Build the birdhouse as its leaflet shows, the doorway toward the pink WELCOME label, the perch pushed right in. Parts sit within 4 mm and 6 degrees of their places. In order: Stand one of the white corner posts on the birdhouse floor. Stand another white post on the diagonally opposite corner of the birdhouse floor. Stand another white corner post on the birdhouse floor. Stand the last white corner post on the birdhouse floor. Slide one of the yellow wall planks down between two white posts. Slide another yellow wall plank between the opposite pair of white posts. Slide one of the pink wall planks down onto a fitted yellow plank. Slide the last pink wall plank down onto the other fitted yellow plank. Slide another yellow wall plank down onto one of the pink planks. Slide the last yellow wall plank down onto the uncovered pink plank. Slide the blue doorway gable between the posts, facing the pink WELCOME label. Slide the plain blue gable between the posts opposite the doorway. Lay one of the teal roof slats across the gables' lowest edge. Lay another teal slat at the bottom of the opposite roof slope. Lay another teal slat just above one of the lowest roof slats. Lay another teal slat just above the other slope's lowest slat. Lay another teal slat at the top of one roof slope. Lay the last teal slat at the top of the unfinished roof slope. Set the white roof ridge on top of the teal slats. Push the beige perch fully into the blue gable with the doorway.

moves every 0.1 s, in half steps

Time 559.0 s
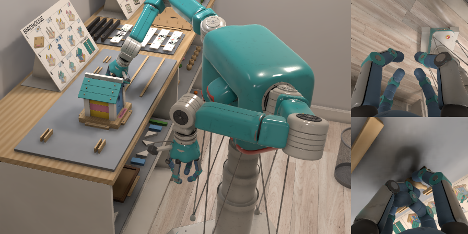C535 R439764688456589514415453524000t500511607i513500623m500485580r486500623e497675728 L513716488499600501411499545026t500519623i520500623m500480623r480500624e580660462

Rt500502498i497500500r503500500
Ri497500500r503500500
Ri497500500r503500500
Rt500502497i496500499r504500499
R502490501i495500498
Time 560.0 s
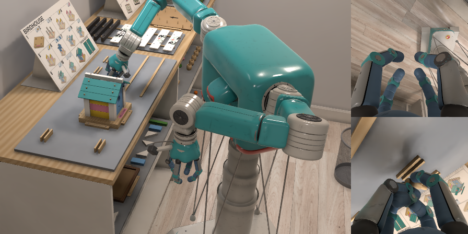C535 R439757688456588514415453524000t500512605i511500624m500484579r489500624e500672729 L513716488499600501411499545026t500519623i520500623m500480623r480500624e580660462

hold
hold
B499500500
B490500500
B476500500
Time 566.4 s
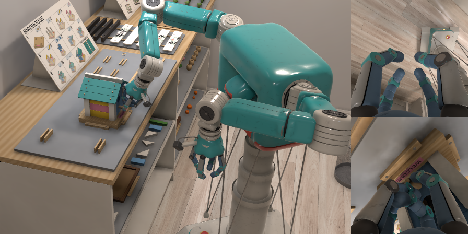C535 R461755629454589508414454523000t500512604i511500624m500484579r489500624e484680691 L529716494499600501411499545026t500519623i520500623m500480623r480500624e597661467

hold
hold
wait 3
R499498502
hold
hold
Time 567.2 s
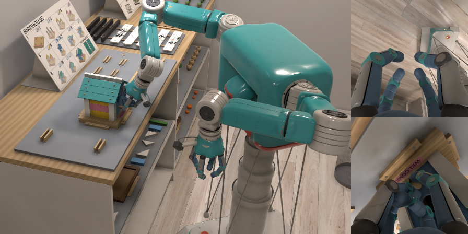C535 R460755629454588508415453523000t500512604i511500624m500485579r489500624e484680691 L529716494499600501411499545026t500519623i520500623m500480623r480500624e597661467

hold
Ri499500499r501500499
Ri503500500r497500500
hold
Ri503500500r497500500
Ri503500500r497500500
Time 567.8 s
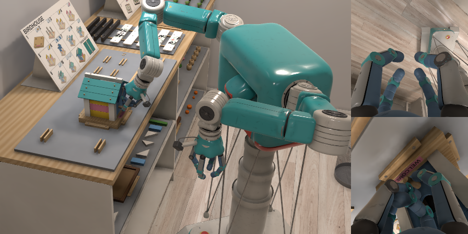C535 R460755629454588508415453523000t500512604i514500624m500484579r486500624e484680691 L529716494499600501411499545026t500519623i520500623m500480623r480500624e597661467

Rt500503497i503500500r497500500
Ri503500500r497500500
Ri503500500r497500500
Ri503500500r497500500
Rt500503496
Ri503500499r497500499
Rr498500499
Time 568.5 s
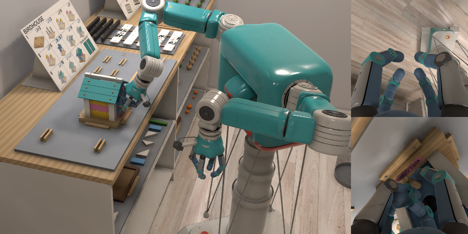C535 R460755629454588508415453523000t500512604i518500624m500484579r482500624e484680691 L529716494499600501411499545026t500519623i520500623m500480623r480500624e597661467

Ri501500500
R503498499
R512494499
R523490498
R533484497
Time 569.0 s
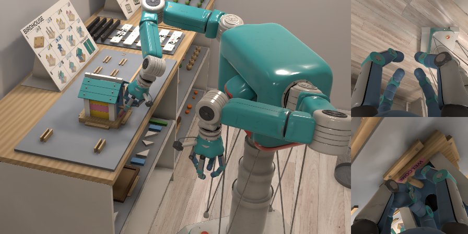C535 R463754628454588508415453523000t500512603i520500623m500484579r480500623e484679691 L529716494499600501411499545026t500519623i520500623m500480623r480500624e597661467

R540480496e500484491
R538482497
R529486497
R516494499
R506496501t500503496
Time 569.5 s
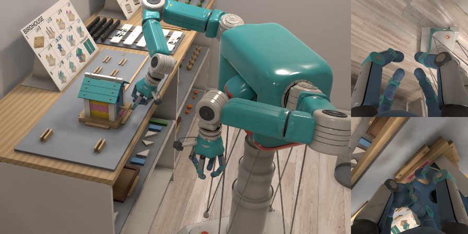C535 R470752627454588507415453523000t500512603i520500623m500484579r480500623e484677689 L529716494499600501411499545026t500519623i520500623m500480623r480500624e597661467

hold
hold
R512494511t500491509i498500499m500507522r503500500
R525490522502498496500t500466519i506500500m500536542r494500500
R536478539502494487500t500460517i515500500m500547542r485500500
R541462557501490476500t500464509i522500500m500554532r478500500
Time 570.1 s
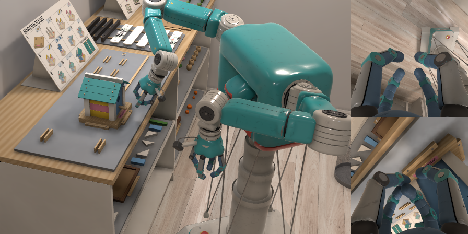C535 R475750632457590507412457521006t500485620i524500623m500504612r476500623e486675694 L529716493499600501411499545026t500519623i520500623m500480623r480500624e597661467

R531438572501484462500t500474503m500537511
R518418579501478453500
R508408582498476454500
R500410583497480458500t500497500
R500424579497486471500m500502500
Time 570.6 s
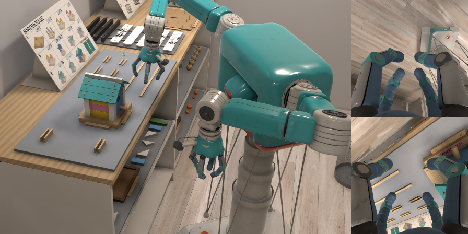C535 R480730652492600502400492505068t500459623i541500623m500541623r459500623e503665720 L529716494499600501411499545026t500519623i520500623m500480623r480500624e597661467

R502440571497490483500
R504460554500496491500
R502480535
R501492516
hold
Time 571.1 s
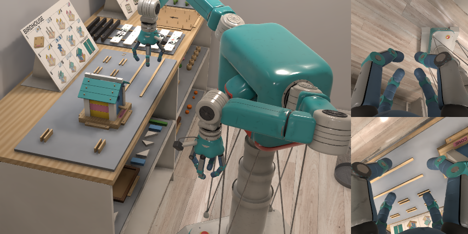C535 R481721665500600500400500501070t500458623i542500623m500542623r458500623e513663729 L529716494499600501411499545026t500519623i520500623m500480623r480500624e597661467

hold
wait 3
R502498501500498500500
hold
R502498501500500500500
hold
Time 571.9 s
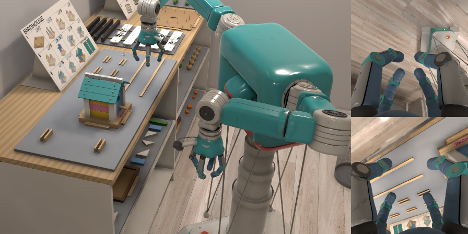C535 R481721665500600501400500500070t500458623i542500623m500542623r458500623e513663729 L529716494499600501411499545026t500519623i520500623m500480623r480500624e597661467

hold
hold
hold
hold
hold
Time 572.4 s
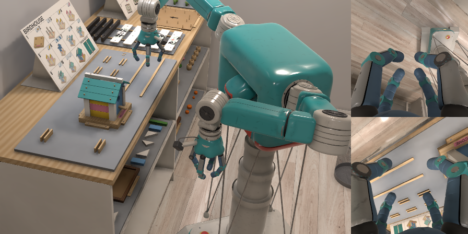C535 R481721665500600501400500500070t500458623i542500623m500542623r458500623e513663729 L529716494499600501411499545026t500519623i520500623m500480623r480500624e597661467

done
